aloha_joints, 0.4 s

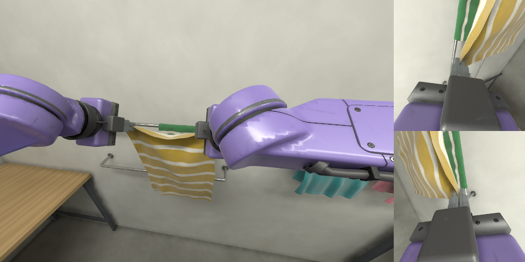R joints 161 33 73 119 -62 -80 21, 440 -30 1395, 85 14 -51, 52 -8 85, 6. L joints 166 61 61 124 -63 -81 -12, 471 195 1397, 84 -13 -53, -52 8 -85, 2. Torso joints 831. Base. Head 0 30. Camera 141 0 1573, 87 0 -50, 0 -100 0
[2.904, 1.070, 1.058, 2.169, -1.099, -1.406, -0.211, 0.02, 2.808, 0.573, 1.272, 2.073, -1.087, -1.404, 0.369, 0.06, 0.831, 0.000, 0.000, 0.000, 0.000, 0.524]

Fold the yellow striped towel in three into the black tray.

[2.904, 1.069, 1.058, 2.169, -1.098, -1.406, -0.211, 0.05, 2.808, 0.573, 1.272, 2.072, -1.086, -1.405, 0.368, 0.00, 0.831, 0.000, 0.000, 0.000, 0.001, 0.525]
